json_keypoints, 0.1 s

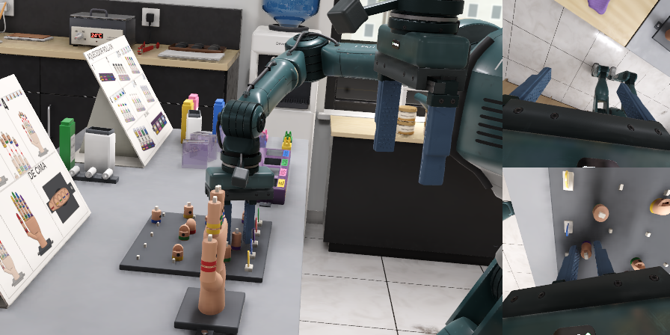R 430 -221 35, -1 0 -100, 100 4 -1, 26. L 379 340 332, 0 0 -100, 0 -100 0, 110. Base. Camera 684 1033 512, -20 -94 -27, -98 19 7
{"right": {"points": [431.5, -220.7, 154.5, 407.1, -222.3, 34.8, 452.9, -220.3, 34.3]}, "left": {"points": [379.1, 340.0, 452.0, 379.4, 274.9, 332.0, 379.2, 404.9, 332.0]}, "base": [0.0, 0.0, 0.000]}

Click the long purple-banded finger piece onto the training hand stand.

{"right": {"points": [431.3, -220.8, 149.5, 407.1, -222.3, 29.8, 452.9, -220.3, 29.3]}, "left": {"points": [379.2, 340.2, 451.9, 379.4, 275.1, 331.9, 379.2, 405.1, 331.8]}}
